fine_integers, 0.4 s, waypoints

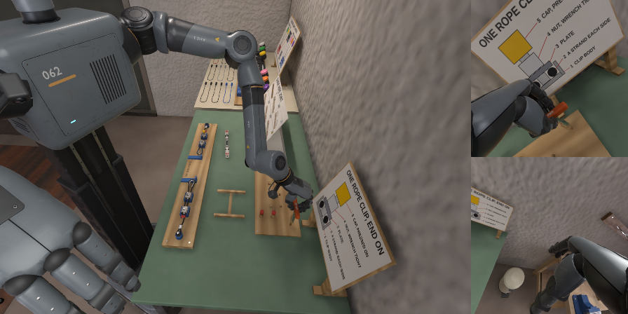R 477 -283 532, 0 0 -100, 100 0 0, 96, tips 17 -13 122, 29 106 123, 6 107 125, -18 107 121. L 645 219 123, 2 1 -100, -91 -40 -2, 9, tips 17 -33 123, 25 -59 124, 6 -59 124, -14 -42 56. Base. Camera 671 -299 794, -34 65 -68, 88 47 2
47716,-28286,53185,-22211,-22208,9,9600,1684,-1270,12194,2906,10596,12350,560,10699,12461,-1797,10678,12108,64536,21948,12303,-26154,17056,-158,919,1687,-3343,12298,2461,-5933,12446,560,-5889,12417,-1353,-4244,5613,0,0,0

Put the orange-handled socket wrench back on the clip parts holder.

47688,-28293,53195,-22212,-22209,4,9600,1682,-1267,12195,2905,10594,12351,560,10697,12462,-1797,10676,12109,64464,21894,11315,-26104,17130,-162,0,1887,-4642,11898,2362,-5133,12145,560,-5389,12217,-1342,-4248,5605,2,7,0
